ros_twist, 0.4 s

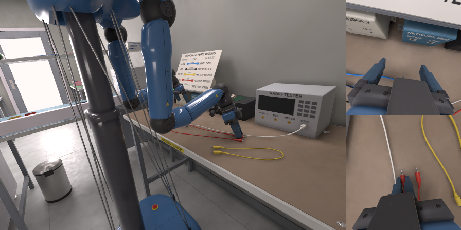R 391 -300 16, 16 -34 -93, -91 -42 0, 11. L 477 221 88, 41 0 -91, 0 -100 0, 94. Base. Camera -254 -742 403, 52 79 -33, 81 -58 -11

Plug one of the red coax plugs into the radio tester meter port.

right_twist: {linear: {x: 0.011, y: -0.015, z: 0.144}, angular: {x: 0.01, y: 0.02, z: 0.10}}
right_gripper: {position: 0.000}
left_twist: {linear: {x: 0.000, y: 0.000, z: 0.000}, angular: {x: 0.00, y: 0.00, z: 0.00}}
left_gripper: {position: 0.094}
cmd_vel: {linear: {x: 0.000, y: 0.000}, angular: {z: 0.000}}
